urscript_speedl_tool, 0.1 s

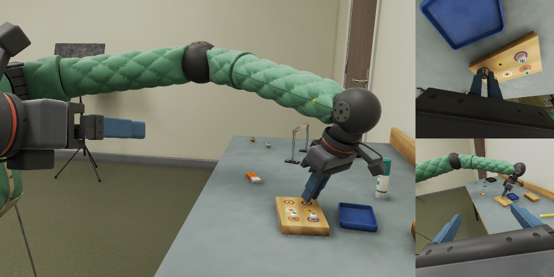R -137 110 469, 51 24 83, 86 -14 -49, 110. L 223 314 760, -26 92 30, -78 -2 -62, 12. Camera 359, 0 25 97, 100 0 0

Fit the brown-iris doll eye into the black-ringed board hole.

speedl(in_tool([0.000, 0.000, 0.000, 0.00, 0.00, 0.00]), a=5) # right
rq_move(0) # right
speedl(in_tool([-0.003, -0.001, 0.012, 0.00, 0.00, 0.00]), a=5) # left
rq_move(235) # left
